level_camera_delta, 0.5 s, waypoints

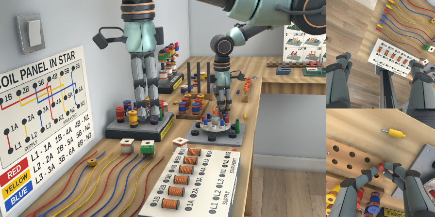R 193 453 1288, 0 100 0, 15 0 -99, 15, tips 0 -17 145, 12 16 146, -12 15 146. L -46 207 663, 0 100 0, -13 0 99, 126, tips 0 75 145, 12 -74 147, -12 -74 147. Base. Camera 1288, -2 32 95, 100 5 0

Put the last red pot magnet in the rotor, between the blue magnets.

R501502499500500500491t500505500i500495500m500496500 L500500500 B500500500
